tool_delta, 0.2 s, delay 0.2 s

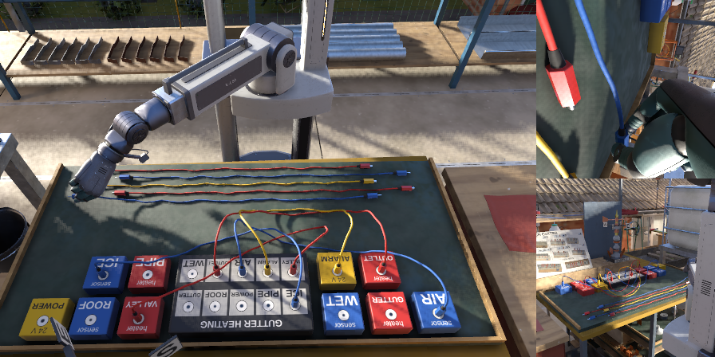R -503 794 612, -80 61 0, 2 3 -100, 0, tips 15 40 121, 16 64 122, 7 34 74, -8 28 65, -17 31 57. Base. Camera 849, 0 77 64, 100 0 0

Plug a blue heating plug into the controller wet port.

R479505468499504499500t501514494i502485496m500499495r499500498l500500500 B500500500
